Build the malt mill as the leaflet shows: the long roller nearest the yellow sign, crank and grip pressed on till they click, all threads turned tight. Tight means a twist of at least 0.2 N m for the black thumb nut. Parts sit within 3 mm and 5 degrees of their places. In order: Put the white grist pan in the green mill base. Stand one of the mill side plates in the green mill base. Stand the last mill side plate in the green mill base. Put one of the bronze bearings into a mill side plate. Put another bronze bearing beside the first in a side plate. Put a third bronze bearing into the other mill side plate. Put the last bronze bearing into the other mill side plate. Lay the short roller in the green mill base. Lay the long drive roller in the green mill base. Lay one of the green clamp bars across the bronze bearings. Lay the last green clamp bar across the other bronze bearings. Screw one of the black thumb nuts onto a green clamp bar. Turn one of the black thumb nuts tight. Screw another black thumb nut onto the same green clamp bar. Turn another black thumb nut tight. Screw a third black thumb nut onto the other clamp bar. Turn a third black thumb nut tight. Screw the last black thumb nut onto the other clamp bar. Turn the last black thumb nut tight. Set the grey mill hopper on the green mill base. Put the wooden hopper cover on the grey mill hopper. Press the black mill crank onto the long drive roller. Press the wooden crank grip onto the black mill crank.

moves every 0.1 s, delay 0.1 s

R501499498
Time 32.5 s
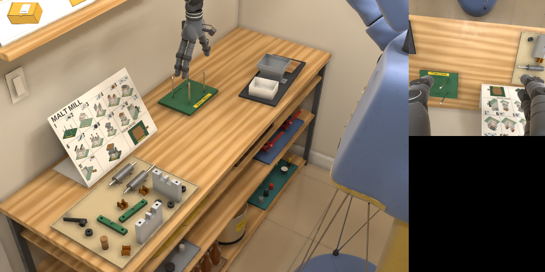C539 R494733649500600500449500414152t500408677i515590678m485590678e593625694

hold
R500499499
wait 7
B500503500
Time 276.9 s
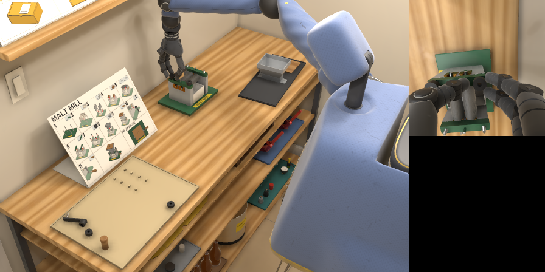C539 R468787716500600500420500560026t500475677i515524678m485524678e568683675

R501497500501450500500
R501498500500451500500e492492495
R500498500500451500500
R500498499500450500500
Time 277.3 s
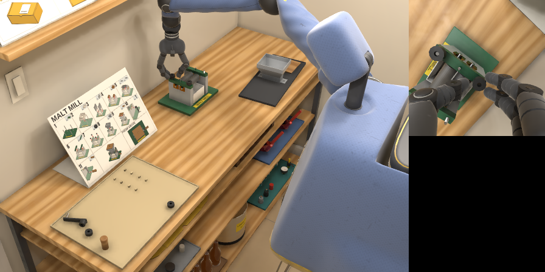C539 R468787717500600500401500489026t500475677i515524678m485524678e567678673

R499498499501450500500e491493494
R500498500501451500500
R500497500501451500500e491490493
R499497499500449500500
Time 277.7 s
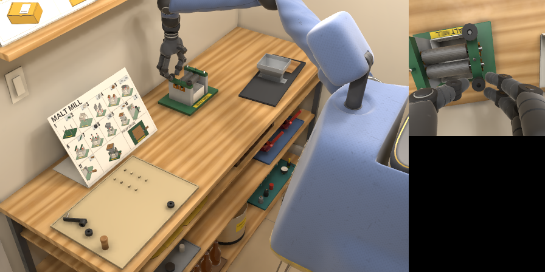C539 R468787717500600500435500424026t500475677i515524678m485524678e565673671

R498498498500448500500e488490491
R498498498501448500500
R499498498501448500500
R499498498500450501500e489489491
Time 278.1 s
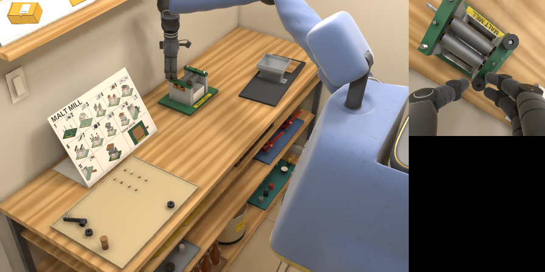C539 R467787718500600500507500400026t500475677i515524678m485524678e562666668

R500498498500452501500
R500497497501452500500e493497495
R500498497501453500500e495505499
R500499498501453500500e496506500
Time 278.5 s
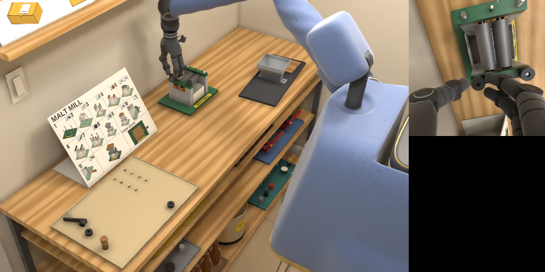C539 R466787717500600500573500432026t500475677i515524678m485524678e560661665

R500499498500453500500e496507500
R500498497500453500500e496506500
R501498497500452500500e496506500
R501497497501452500500e497505500
